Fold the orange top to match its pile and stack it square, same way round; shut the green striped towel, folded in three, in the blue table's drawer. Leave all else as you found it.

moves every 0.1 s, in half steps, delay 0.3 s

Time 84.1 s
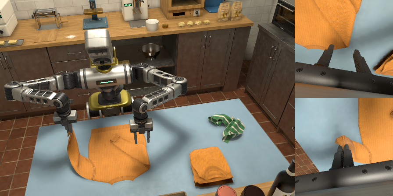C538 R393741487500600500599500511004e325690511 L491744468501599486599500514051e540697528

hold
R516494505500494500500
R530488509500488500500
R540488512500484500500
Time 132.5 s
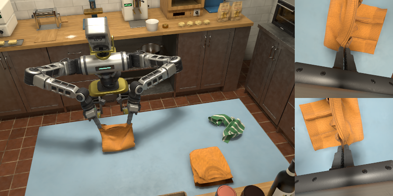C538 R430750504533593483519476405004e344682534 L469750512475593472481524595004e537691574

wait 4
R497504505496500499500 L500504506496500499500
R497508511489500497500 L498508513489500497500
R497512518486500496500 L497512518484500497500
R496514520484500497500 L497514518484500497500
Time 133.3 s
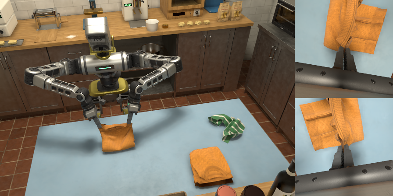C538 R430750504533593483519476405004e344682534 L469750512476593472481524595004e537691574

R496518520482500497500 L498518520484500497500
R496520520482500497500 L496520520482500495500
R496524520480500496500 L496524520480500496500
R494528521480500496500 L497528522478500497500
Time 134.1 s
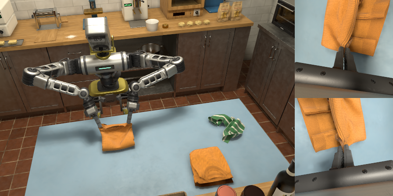C538 R428757512537585462517454413004e341684535 L468757519480585452483546587004e542695579

R499526509482500495500 L499526509480500496500
R498524507482500497500 L500524506482500497500
R500522506485500499500 L499522504486500496500
R501516504489500497500e506518492 L499516504489500497500e496518495
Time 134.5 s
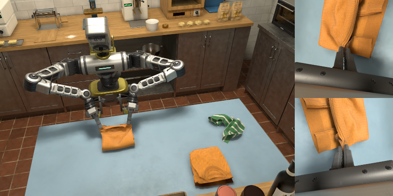C538 R427763516540577450516440421004e341692532 L467763524482577439485559579004e543702579

R498510501493500498500e503512497 L499510503493500498500
Re500510500
R500500500
hold
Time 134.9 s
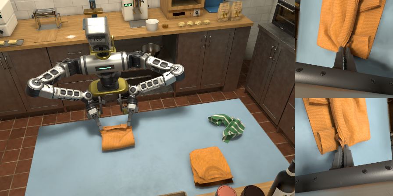C538 R427769517542569440514430429004e343698530 L467769525484569429486569571004e543709578

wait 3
L501500497
R499500498
hold
hold
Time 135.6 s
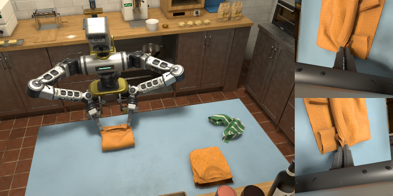C538 R427769518542568440513430430004e343700530 L466769525484568429487570570004e542709578

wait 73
R499498503 L499500504
R500498506 L500500506
R500500506 L500500506
R500500506500500500510 L498500507500500500510
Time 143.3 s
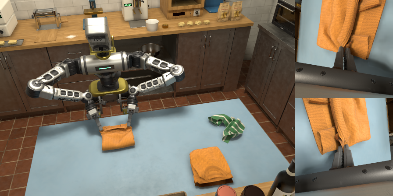C538 R427769517542568440513430430004e343699530 L467769525484568429487570570004e542709578

R498500507500500500505 L498498507500500500505
R498498507500500500507 L500498506
R498498507 L499496504
R500496506500500500508 L498496507500500500515
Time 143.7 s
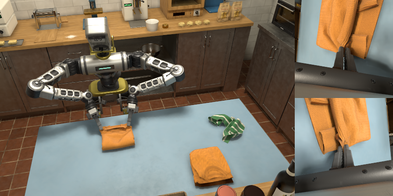C538 R427769519542568440513430430009e343700530 L466769526484568429487570570014e543709578

R500494506 L498494507
R497492505 L500494506500500500503
R498492507507500502500 L500492506507500502500
R496490508516500503505 L501488508514500504500
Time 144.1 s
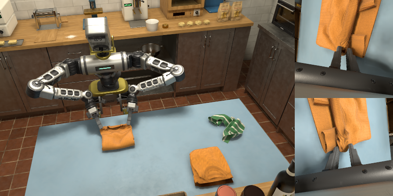C538 R427768520542568440513430430024e343700530 L466768528484568429487570570024e543709578

R494484508518500505500 L503484510518500503500
R492480509518500503503 L504482511518500503505
R490478509518500503500 L506478511518500505500
R490478507518500503500e485460518 L506476511518500505503
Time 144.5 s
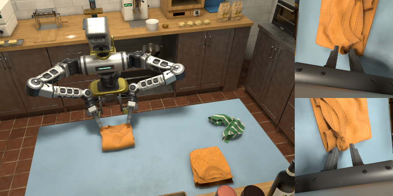C538 R426767522541572444514434426029e342697531 L466767529483572432486566574027e543707579

R491478505518500505500 L507478510518500503500
R489480504518498505504 L509480508518498503500
R490480501515490508500 L510482505521488506500e501472508
R489482499514480510500 L511482503526478508503
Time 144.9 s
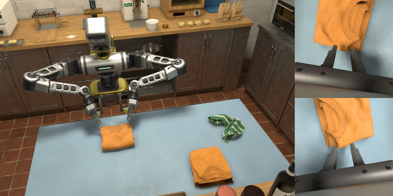C538 R424762524539580454516445418032e338689534 L467762532481580443484555582035e545700582

R490482495514476510500 L515482500526476510500
R489482491512476511503 L515482495526476510500
R487482487512476511500 L518482492528474510500
R485482486512476511500 L518482492528474510503
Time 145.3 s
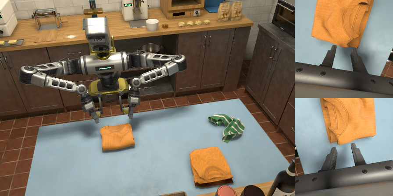C538 R422757524537587467525456414036e335682539 L469758533481587455474540588038e545695584

R487482485512476511500 L518482492528474508500
R489484485512474511503 L516484491526474508500
R489488487512474511500e508500493 L514488491526474508500
R490490489512476511500e512498492 L513490494526476510503
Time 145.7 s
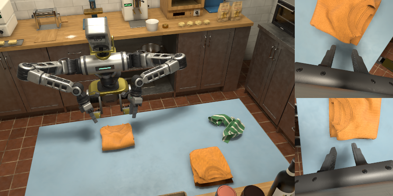C538 R419753521535592482544467416039e332680542 L473753532481594470455519587041e545692585

R492492494512476511500e515500489 L509492495526476510500
R494496496511474509500 L506496498526474508500
R497498497504472505500 L501498497518472505500
R499500498496472501500 L501500497511470503500
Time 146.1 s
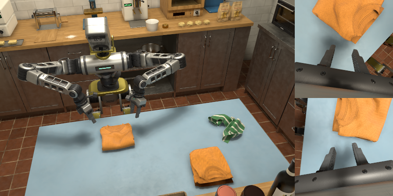C538 R417750518530595495559477423042e334680541 L476750530480597484440501580044e544691583

R501500497492470501500 L499500498507470502500
R503500497491470499500 L499500498507470502500
R504502499491470499500 L499500496506470500500
R502502499493470498500 L497500497506470500500
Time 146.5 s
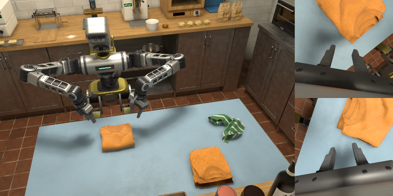C538 R416749517525597505576484438042e336681538 L477750529476597495423484562044e543691581

R504502501493470498500 L495502497509470501500e494490496
R506504498491470499500 L495504497509470501500
R508504499491470499500e509502495 L495504497507470502500
R508504499493470498500e509500495 L495506497507470502500
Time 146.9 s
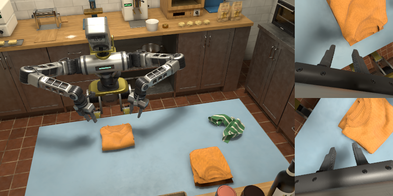C538 R416750517524597505589480458042e336683538 L477750529476597495411481542044e542691581

R511506501494470500500 L493508498507470502500
R511510501494472500500 L491508497506470500500
R513510500493472498500 L489510497508472499500
R513510502491470497500 L487510498507472502500
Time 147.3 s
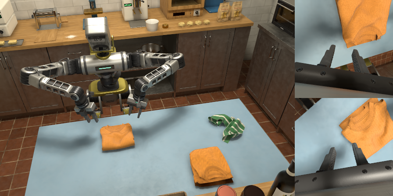C538 R418750517524597504595477478042e337684537 L476750528476597495405477522044e541689580

R516512503491470499500 L487512498507470502500
R516514503494472500500 L487514498507472502500
R509508501496482499500 L491510497504482501500
hold
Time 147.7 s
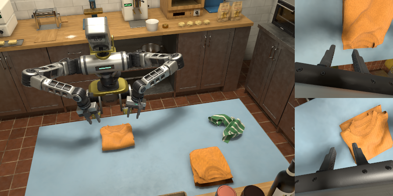C538 R421753517525597504597475505042e339685535 L473753527476597495403476495044e540689578

hold
R500500500
R502502499
R504504499501500502500 L496502499501500497500
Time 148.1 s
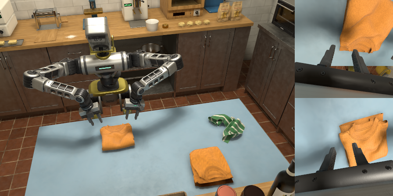C538 R423754518524597504595475519042e341687534 L471755527476597495405476481044e538689576

R508508499500500506500 L492508496502500493500
R512512498499500509500 L490512495501502491500
R512516498499502509500 L490514495501502491500
R513518500497502511500 L490518495501500491500
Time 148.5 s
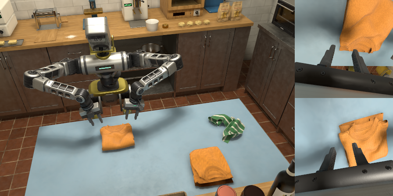C538 R423755517524597504595476519042e342687533 L471755527477597496405477481044e538689575

R513522500498500513500 L490522495503500489500
R512524498498500513500e539494490 L492524494502500487500e471492474
R508526498497500511500e537496492 L494526496502500487500e471494476
R504526499497500511500 L497526497503500489500e477500480
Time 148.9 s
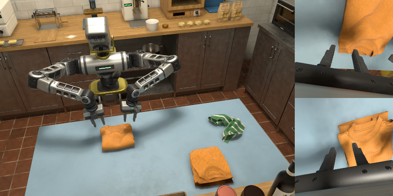C538 R426759517515599503597485518042e349686531 L468759526485599497403485481044e533688570

R502528499499500511500 L499528498501500491500
R500530500 L500530500500500494500
R500532500 L500532500
R500532500 L500530500
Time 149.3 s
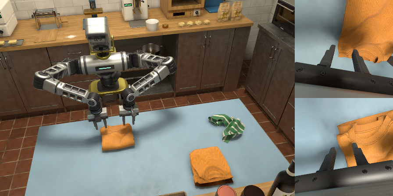C538 R428764517506600501598494519042e357686529 L467765525494600499402494481044e527687565

R500530500 L500530500
R500526500 L500528500
R500524500 L500522500
R500514500 L500512500
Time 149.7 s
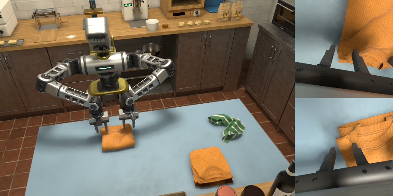C538 R428772517504600501598495519042e360689527 L467771525496600499402496481044e526690563

hold
hold
hold
hold
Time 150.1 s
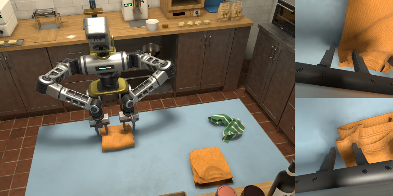C538 R428775517505600501598495519042e360691527 L467775525496600499402496481044e525692562

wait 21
R500504500 L500504500
R500506500 L500506500
hold
R498508501 L501506502
L501508502
hold
hold
L500508500
R501506502501500502493 L500508500503500501491
R503506501500500500500 L496506501501500504500
R504506501501498497492 L498506501501500504493
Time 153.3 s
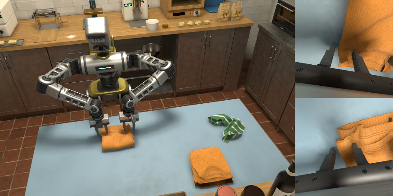C538 R428775517505600501598495519042e360691527 L467775525496600499402495481044e525693562

R505506503503498495500 L496506499500500506500
R503506503502500493493 L496506499500500506493
R505506503502500493500 L496506499500500506500
R504506501503500495493 L496508501500500506492
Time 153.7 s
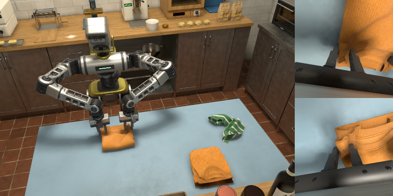C538 R429775517507600501598493519028e360692527 L466775525493600498402493481028e526693562

R504506501502500493500 L496508501501500508500
R504508501502500493494 L496508499501500508494
R504508501502500493500 L494508500500500506500
R504508501502500493500 L494508500500500506495
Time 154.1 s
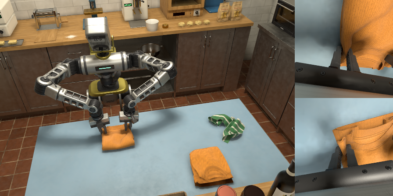C538 R430775517513599502597487519014e358693527 L465775524487599497403487481015e528695563

R505508503502500493500 L494508500500500506495
R505506503503500495500 L496508501500500506500
L498506501
R500508500
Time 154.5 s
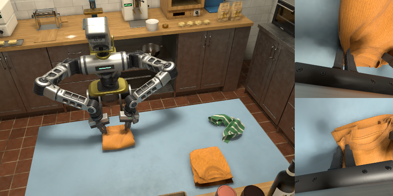C538 R431775517519598503596481519008e355694527 L464775524481598496404481481005e530696564

R500508500 L501508502
hold
hold
hold
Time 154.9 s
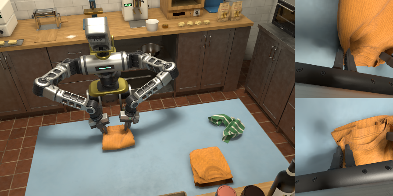C538 R432775518521598503596479519008e354695527 L463775524478598496404478482005e531697565

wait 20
R500498500504500501500 L500500500504500499500
R499490498 L500492500506500500500
R501484496507500502500 L499484498507500502500
R501476496507500502495 L501476496507500502500
R501472496507500502500 L503472495509500501500
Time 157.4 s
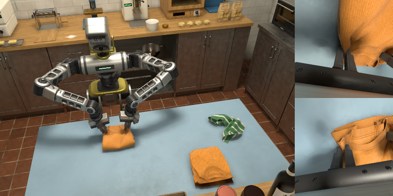C538 R432775518521598505596479519008e354695527 L463775524478598496404478481005e530697565

R501472496509500501500 L501474496509502501500
R501478497509500501500 L499476496506502500500
R499482498 L499480498504500501500
R500490500502500499500
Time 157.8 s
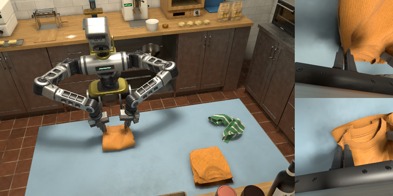C538 R432769517519598510596479517005e354694527 L464770523477597503404478480005e530696565

R500496500
L500500500
hold
hold
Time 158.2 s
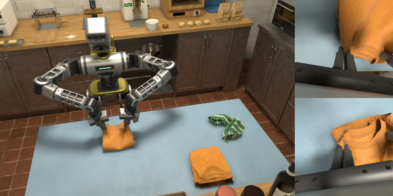C538 R432766516519597513596479517005e355693527 L464766523477597506404478480005e530695565

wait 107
R501490496503500501500 L503488495504500501500
R503478489507500502500 L503478489507500502500
R503470484509500501500 L501470485509500501500
R503466484511500503500 L503466484509498501500
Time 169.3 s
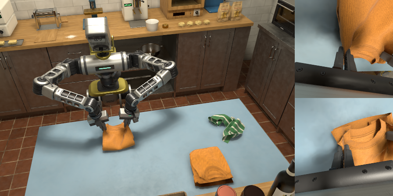C538 R432766516519597514596478517005e354694527 L464766523477597506405478480005e530695565

R503462484511500503500 L503462482511498501500
R505460482511500503500 L505460482511500501500
R503456478511500503500 L505456477511500503500
R505454475513500502500e527484500 L505454475513500502500
